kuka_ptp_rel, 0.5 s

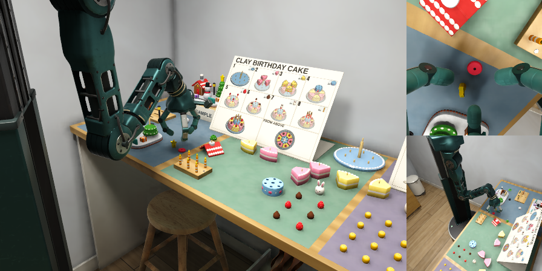R joints -44 -2 129 -11 -89 -166, 325 207 56, 0 0 -100, -89 -45 0, 53, tips 0 -35 140, 30 18 140, -30 18 140. Torso joints 644. Base. Camera 100 -760 498, 27 87 -41, 96 -29 0

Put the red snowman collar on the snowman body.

PTP_REL {A1 -0.01, A2 -1.88, A3 -3.26, A4 -0.08, A5 5.06, A6 1.02}
GRIP(41.3)
SET_thumb({thumb_x 0.0, thumb_y 7.8, thumb_z -2.9})
SET_index({index_x -5.5, index_y -3.0, index_z -3.0})
SET_middle({middle_x 5.2, middle_y -3.2, middle_z -3.1})
